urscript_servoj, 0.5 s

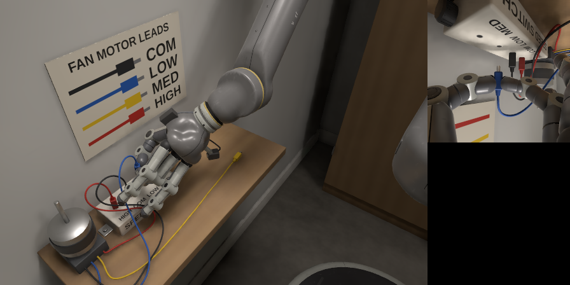R joints 27 66 47 126 -5 -36 -134, 573 301 937, 50 65 -57, -79 61 0, 5, tips 0 -16 157, 30 88 179, 0 13 160, -30 88 179. Torso joints 872. Camera 146 535 1399, 51 -57 -65, -76 -65 -3
servoj([0.4710, 1.1526, 0.8152, 2.1949, -0.0893, -0.6299, -2.3331])
rq_move(246)
set_thumb([0.000, -0.016, 0.157])
set_index([0.030, 0.088, 0.179])
set_middle([0.000, 0.013, 0.160])
set_ring([-0.030, 0.088, 0.179])
set_torso([0.872])

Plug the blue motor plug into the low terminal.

servoj([0.4727, 1.2168, 0.7909, 2.1730, -0.1214, -0.6547, -2.3200])
rq_move(255)
set_thumb([0.000, -0.007, 0.152])
set_index([0.030, 0.093, 0.177])
set_middle([0.000, -0.003, 0.150])
set_ring([-0.030, 0.094, 0.177])
